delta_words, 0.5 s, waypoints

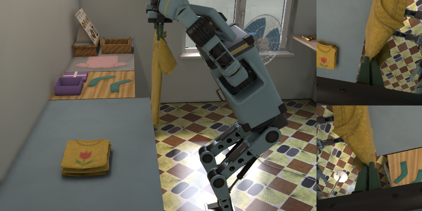R -10 369 1916, 0 100 0, -100 0 -7, 2. L 6 371 1652, -1 100 -3, 100 1 7, 2. Base. Camera 853, 0 40 92, 100 0 0

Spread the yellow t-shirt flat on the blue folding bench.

R left 5 down 2 near 1 tipaway 0 open 1 L left 5 down 2 near 2 tipaway 0 close 2 B497499501
